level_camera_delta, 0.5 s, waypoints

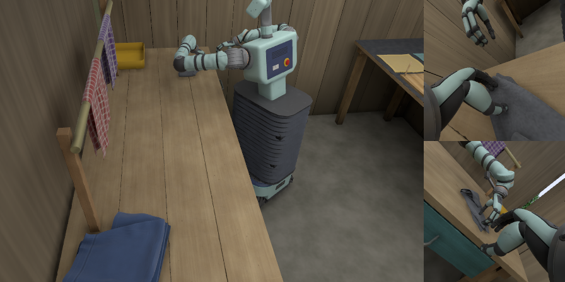R 103 1030 2091, -42 91 -7, -90 -42 -13, 40, tips 13 13 104, 18 66 105, 4 66 105. L -38 1077 2049, 1 100 0, -67 0 -74, 40, tips 12 -13 104, 18 -65 105, 4 -66 105. Base. Camera 1893, 2 66 75, 100 -4 0

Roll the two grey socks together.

R500500500500500500501t500499500i500500500m500500500 L500502500500500500490t500494500i500505500m500504500 B500500500
